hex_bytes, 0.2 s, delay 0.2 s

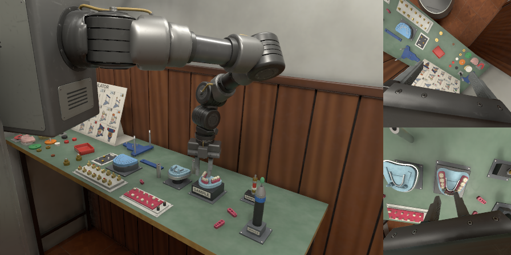R 54 492 898, 0 100 1, 98 0 -22, 32. L -582 159 1211, 0 100 0, -97 0 23, 110. Base. Camera 587, 1 34 94, 100 -2 0

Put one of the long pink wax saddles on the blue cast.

65A9138197F77F255AB56800800800800800800000800800800
